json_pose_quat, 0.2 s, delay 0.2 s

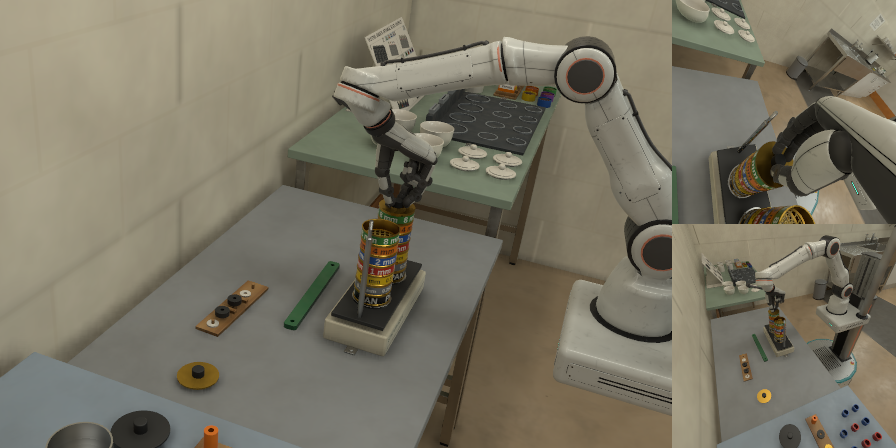R 586 -53 1008, -1 0 -100, -68 -74 1, 14, tips 20 49 176, 33 84 178, 9 84 178, -14 61 79, -31 59 72. Base. Camera 223 1408 1688, 29 -84 -45, -93 -37 9
{"arm": {"position": [0.586, -0.053, 1.008], "rotation": [0.002, 0.932, -0.362, -0.004], "gripper": 0.014, "thumb": [0.020, 0.049, 0.176], "index": [0.033, 0.084, 0.178], "middle": [0.009, 0.084, 0.178], "ring": [-0.014, 0.061, 0.079], "little": [-0.031, 0.059, 0.072]}, "base": [0.000, 0.000, 0.000]}

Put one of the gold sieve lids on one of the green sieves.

{"arm": {"position": [0.585, -0.053, 1.012], "gripper": 0.017, "thumb": [0.021, 0.046, 0.176], "index": [0.033, 0.086, 0.178], "middle": [0.009, 0.085, 0.178], "little": [-0.030, 0.059, 0.072]}}
